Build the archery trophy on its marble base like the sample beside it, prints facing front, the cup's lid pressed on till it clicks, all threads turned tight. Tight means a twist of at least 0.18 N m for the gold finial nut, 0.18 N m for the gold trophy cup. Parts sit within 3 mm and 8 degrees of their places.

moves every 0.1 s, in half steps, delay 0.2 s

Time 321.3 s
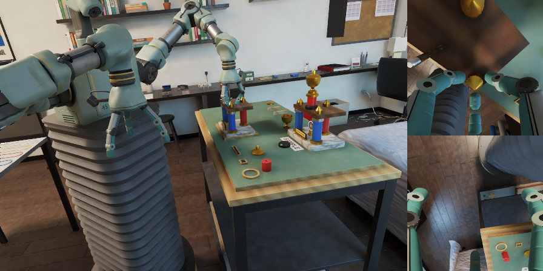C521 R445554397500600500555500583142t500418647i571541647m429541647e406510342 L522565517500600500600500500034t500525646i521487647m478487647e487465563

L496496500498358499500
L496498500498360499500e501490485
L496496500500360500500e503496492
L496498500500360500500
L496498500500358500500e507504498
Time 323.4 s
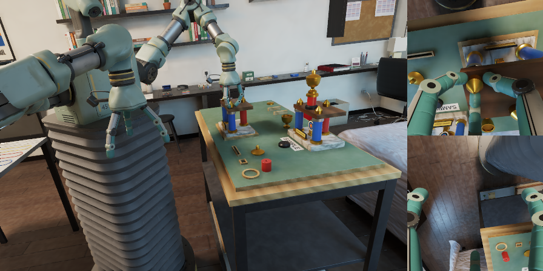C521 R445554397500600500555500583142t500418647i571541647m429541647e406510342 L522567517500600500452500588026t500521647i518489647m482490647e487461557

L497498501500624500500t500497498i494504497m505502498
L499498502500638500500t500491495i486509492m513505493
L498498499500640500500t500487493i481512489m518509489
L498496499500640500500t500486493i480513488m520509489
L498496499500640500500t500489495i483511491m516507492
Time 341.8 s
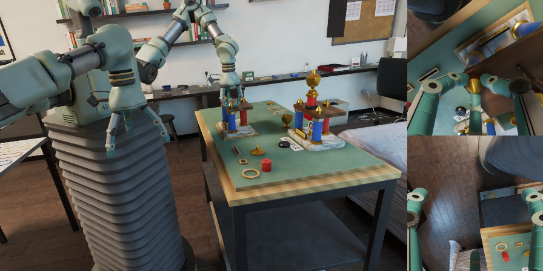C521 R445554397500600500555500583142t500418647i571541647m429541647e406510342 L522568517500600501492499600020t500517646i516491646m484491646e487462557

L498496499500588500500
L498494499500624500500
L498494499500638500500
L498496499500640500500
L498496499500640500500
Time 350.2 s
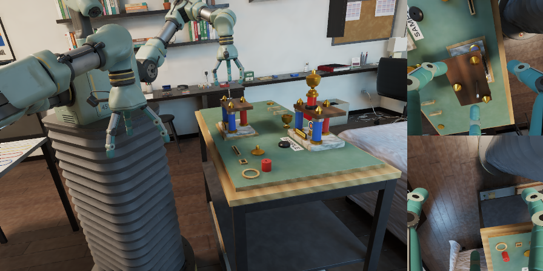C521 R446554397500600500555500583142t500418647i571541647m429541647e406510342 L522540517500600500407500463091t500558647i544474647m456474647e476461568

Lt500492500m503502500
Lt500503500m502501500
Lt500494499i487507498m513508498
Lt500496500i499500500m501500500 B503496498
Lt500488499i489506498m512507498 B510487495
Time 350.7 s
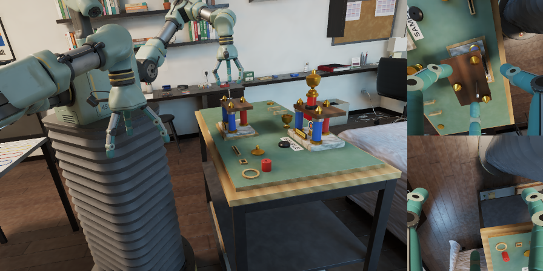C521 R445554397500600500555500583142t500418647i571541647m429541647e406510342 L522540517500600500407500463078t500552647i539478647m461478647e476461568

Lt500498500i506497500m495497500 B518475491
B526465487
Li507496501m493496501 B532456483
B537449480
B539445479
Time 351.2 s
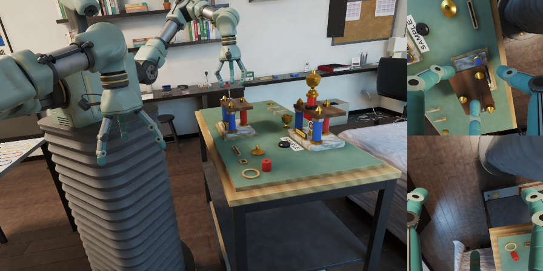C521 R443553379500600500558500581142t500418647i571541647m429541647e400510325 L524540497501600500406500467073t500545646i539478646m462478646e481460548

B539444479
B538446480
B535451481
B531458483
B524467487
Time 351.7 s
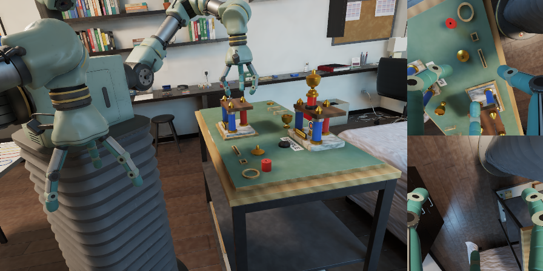C521 R437554342500600500564500577142t500418647i571541647m429541647e392510292 L525540454500600500404500473075t500545646i540477647m461477647e486461510

B517477491
B508489496
hold
hold
hold
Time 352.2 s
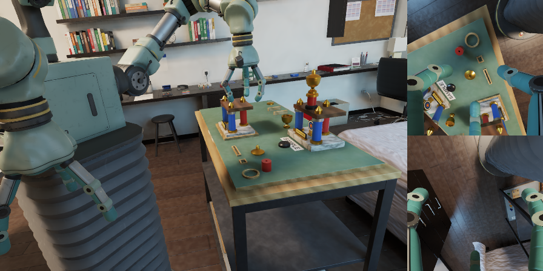C521 R434554328500600501566500575142t500418647i571541647m429541647e388510279 L525540437501600500403501476075t500545646i540477647m461477647e487461495

hold
hold
hold
hold
hold
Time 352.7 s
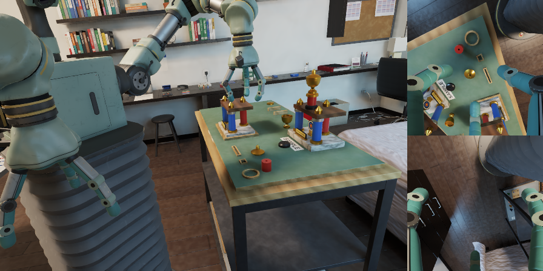C521 R434554328500600500566500575142t500418647i571541647m429541647e387510279 L526540438500600500403500476075t500545646i540477647m461477647e488461494

hold
hold
hold
hold
L511514510500498500500
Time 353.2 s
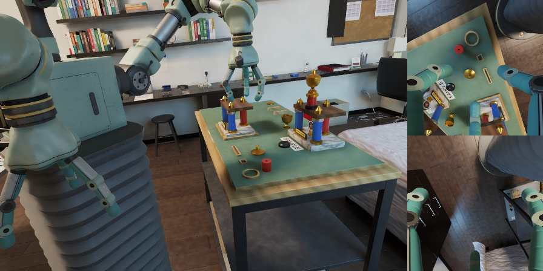C521 R434553329500600500566500575142t500418647i571541647m429541647e387510279 L526540438500600500403500476075t500545646i540477647m461477647e487461495

L526532527500496500500
L547558547500494500500
L563574560500494500500
L573586567500492500500
L579590570500492500500
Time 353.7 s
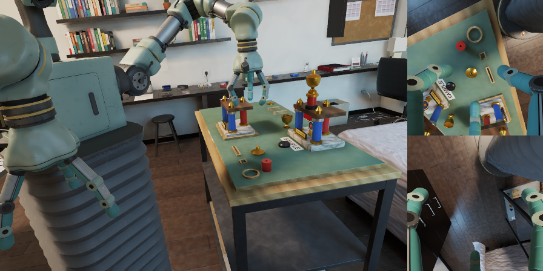C521 R434554329500600500566500575142t500418647i571541647m429541647e387510279 L532548444500600500404500473075t500545646i540477647m461477647e491466497

L578592571501490498500
L578592571501490498500
L576592571501492498500
L578592571501492498500
L578592571501492498500
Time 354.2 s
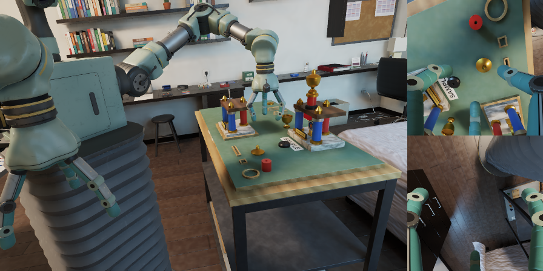C521 R434554329500600500566500575142t500418647i571541647m429541647e387510279 L550568458500600499406499467075t500545646i540477647m461477647e499480500

L576590571501490498500
L572584565501492498500
L564574558501492498500
L551558547501494498500
L536542535
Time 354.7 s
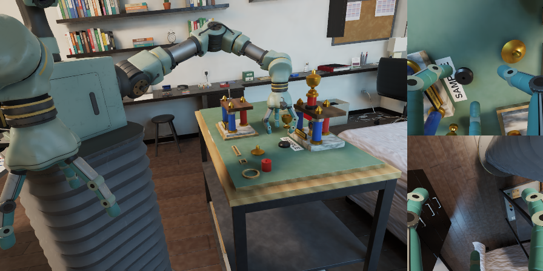C521 R434554329500600500566500575142t500418647i571541647m429541647e387510279 L566587472500600500408500462075t500545646i540477647m461477647e508496498

L520524520501498498500
hold
hold
hold
L496494500
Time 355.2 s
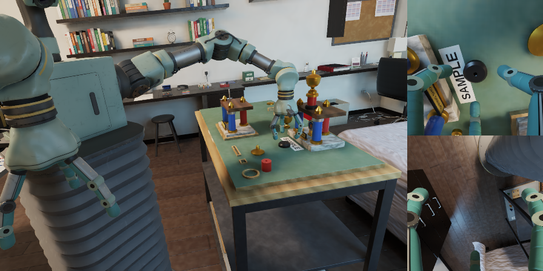C521 R434554329500600500566500575142t500418647i571541647m429541647e387510279 L571594477500600500408500460075t500545646i540477647m461477647e511502495

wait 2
L496510500t500495496i496503496m504503495
L497526501
L497542501t500494495i495503495m505503494
L497548501t500497499i496502499m504502499
L498544499t500489496i486507495m513507496
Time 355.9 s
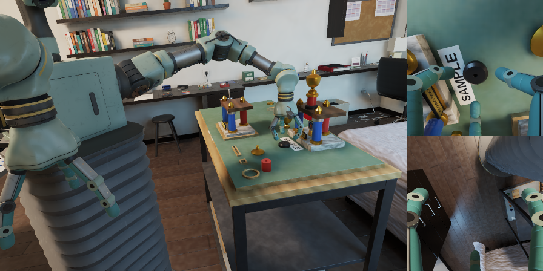C521 R434554329500600500566500575142t500418647i571541647m429541647e387510279 L572597477500600500408500460065t500540643i535480643m465480642e512503494

L497536501t500497498i497501499m503501499
L496524499t500492497i490505496m510505496
L496516500t500505500i506497500m494497500
Lt500500501i499501499m501501499
Lt500506500i507496500m492496501
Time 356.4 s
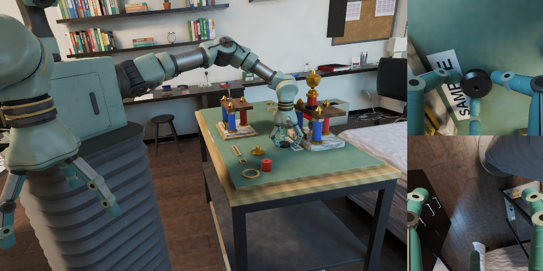C521 R434554329500600500566500575142t500418647i571541647m429541647e387510279 L572605477500600500408500460046t500533639i526484640m474485639e514508492

Lt500506500i506497500m495497500
Lt500507500i505497500
Li504498500
Lt500504501m498499501
L496502500t500496497i496502494m504502494
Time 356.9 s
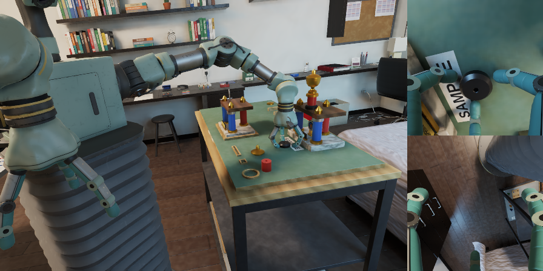C521 R434554329500600500566500575142t500418647i571541647m429541647e387510279 L572606477500600500408500460060t500539639i532481639m468481639e514508492

L496506500t500493494
L496508500i495503494
Lt500497497i496503498m504502498
Li496503499m504503499
Li496502500
Lt500498500i498501500m505503500
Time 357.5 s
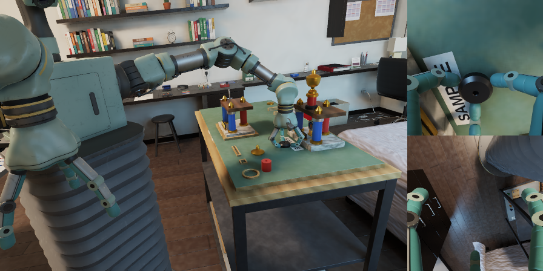C521 R434554329500600500566500575142t500418647i571541647m429541647e387510279 L572607477500600500408500460047t500532633i527485633m473484633e514509492

Lt500497500i500499500m500499500
Lt500500501i498501499m502500499
Lt500498500i494503497m505502497
Lt500496499i491505496m508505496
Lt500495499m509505496
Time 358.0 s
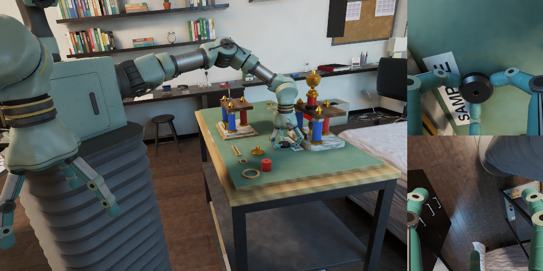C521 R434554329500600500566500575142t500418647i571541647m429541647e387510279 L572607477500600500408500460045t500532633i526485633m474485633e514509492

hold
L496496500m508504497
hold
Lt500495498
hold
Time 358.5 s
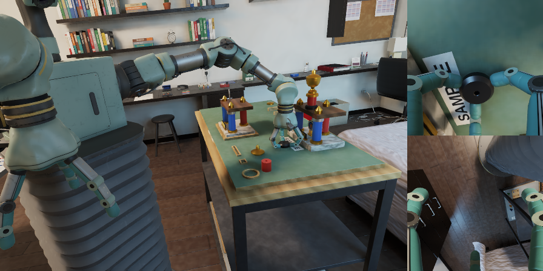C521 R434554329500600500566500575142t500418647i571541647m429541647e387510279 L572607477500600500408500460043t500532634i524487632m475486632e514509492

hold
L494470500500498500500
L492444505500494500500
L481422516500484500500e470468540
L470418529500474500500e458472557
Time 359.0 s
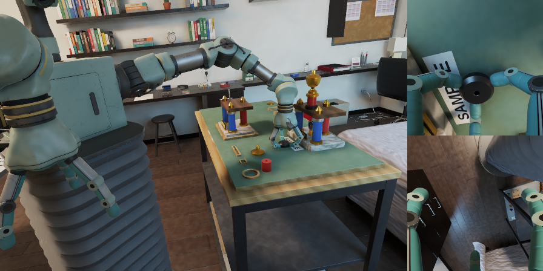C521 R434554329500600500566500575142t500418647i571541647m429541647e387510279 L571604477500600500409500459043t500531634i524487632m475486632e513507493

L460422541500468500500e450478567
L459426542500466500500e451486563
L459430542500464500500e453478553
L461432541500464500500e458468540
L455424547500458500500
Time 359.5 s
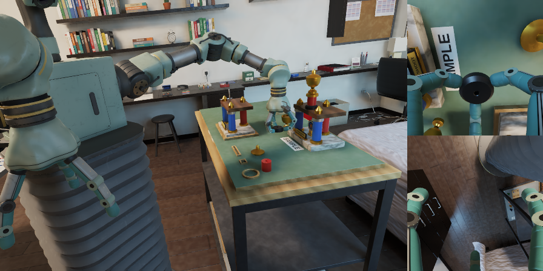C521 R434553329500600500566500575142t500418647i571541647m429541647e387510279 L565589485500600500420500441043t500531634i524487632m475486632e503502507

L444410558500450500500
L433400573500440500500
L424400585500432500500
L419408592500428500500
L416416595501424503500
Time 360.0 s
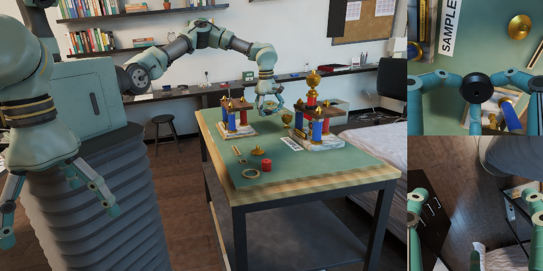C521 R434554329500600500566500575142t500418647i571541647m429541647e387510279 L554571497501600500447500415043t500531634i524487632m475486632e489486514

L416424595499422502500
L413426596499420502500
L413430596500420500500
L413432598500418500500
L417442593499422502500i493503498m507504497
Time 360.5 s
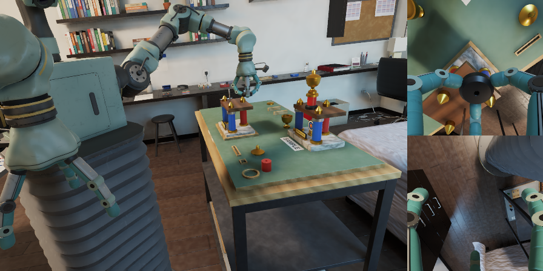C521 R434554329500600500566500575142t500418647i571541647m429541647e387510279 L537556518501600500501500400043t500531634i524487632m475486632e470471518

L424454585499428502500
L442478566499446502500
L463506542502466501500
L480522520502484501500
L491518507
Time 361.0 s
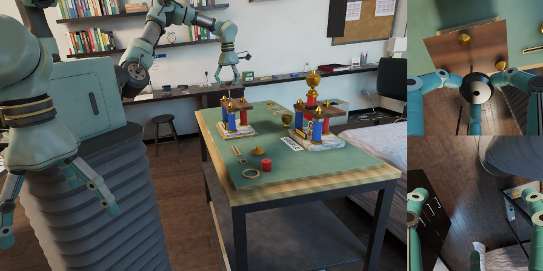C521 R434553329500600500566500575142t500418647i571541647m429541647e387510279 L523548534501600499546499411043t500531634i524486633m475486632e458466519

hold
hold
hold
hold
L498500499t500494497
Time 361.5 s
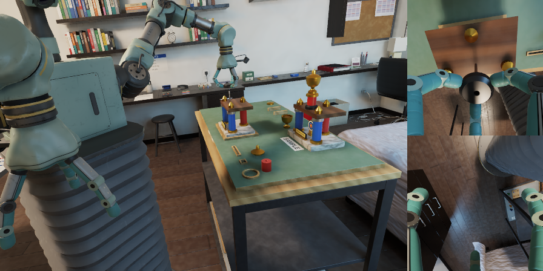C521 R434554329500600500566500575142t500418647i571541647m429541647e387510279 L522551535500600500548500412043t500531634i524486633m475486632e458467520

L500502500
L500504500
L497506501
L497506501
L496508500
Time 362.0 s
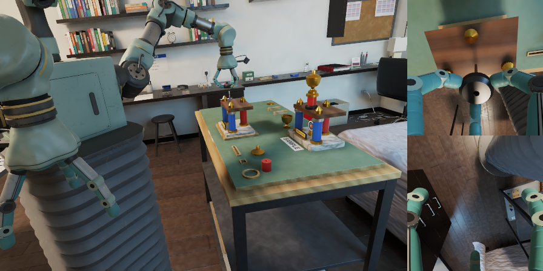C521 R434554329500600500566500575142t500418647i571541647m429541647e387510279 L523552535500600500548500412043t500531633i524486633m475486633e458467520

L498508499
L496508499
L498508499
L496508500
L497508501
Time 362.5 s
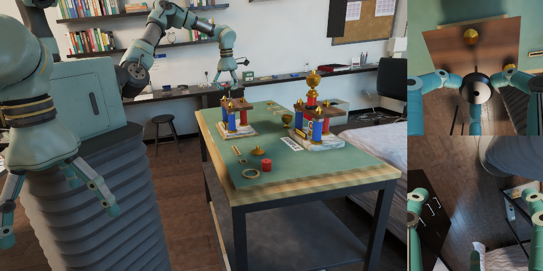C521 R434554329500600500566500575142t500418647i571541647m429541647e387510279 L523554535500600500548500412043t500531633i524486633m475486633e459468521

L496508500
hold
hold
hold
L496502499
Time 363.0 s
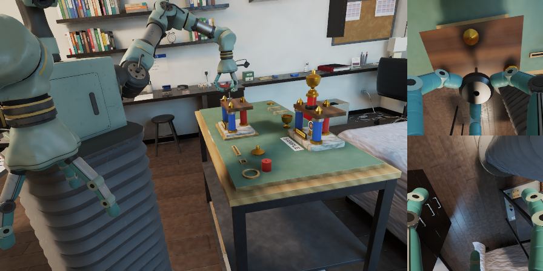C521 R434554329500600500566500575142t500418647i571541647m429541647e387510279 L523556535500600500548500412043t500531633i524486633m475486633e459469521

L496520499
L496540499
L497554501
L497556501
L497546501
L496534499
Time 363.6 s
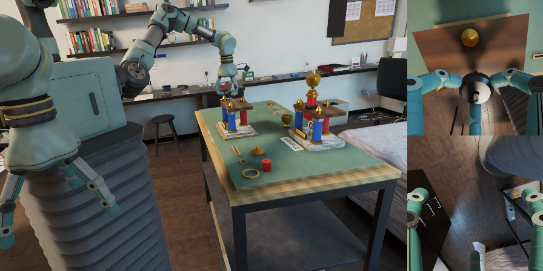C521 R434554329500600500566500575142t500418647i571541647m429541647e387510279 L523563535500600500548500412043t500531633i524486633m475486633e461473523

L496522499
L496514499
hold
L497502501
hold
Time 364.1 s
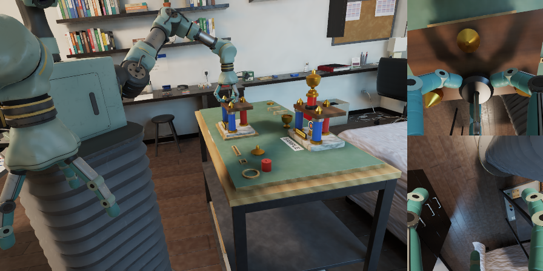C521 R434554329500600500566500575142t500418647i571541647m429541647e387510279 L523570535500600500548500412043t500531633i524486633m475486633e462475524

hold
hold
Lt500497499i496502499m504502499
Lt500501500i499500500m501500500
Lt500502502i501499500m499499500
Lt500502503i502499499m498499499
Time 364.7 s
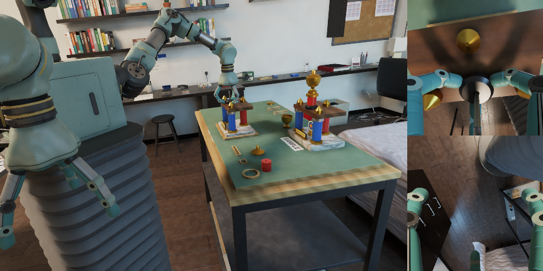C521 R434554329500600500566500575142t500418647i571541647m429541647e387510279 L523570535500600500548500412044t500532633i525486633m475486633e463476524

Lt500503505i503498500m497498501
Lt500505506i507496505m494497505
Lt500504503i506497505m495497505
L496498499t500505502i504498504
Lt500503499
